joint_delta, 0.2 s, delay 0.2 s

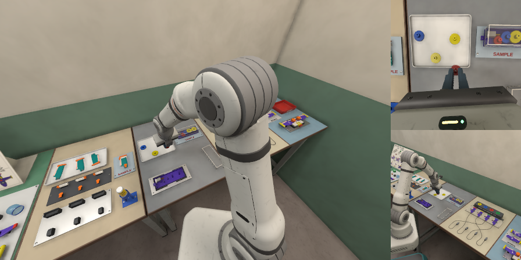R joints -45 20 116 -5 28 12, 431 364 884, 22 17 -96, 61 -79 0, 10. Torso joints 408. Base. Camera 5 159 1442, 71 8 -70, 11 -99 0

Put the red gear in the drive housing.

R433408624537467413490 B500500500
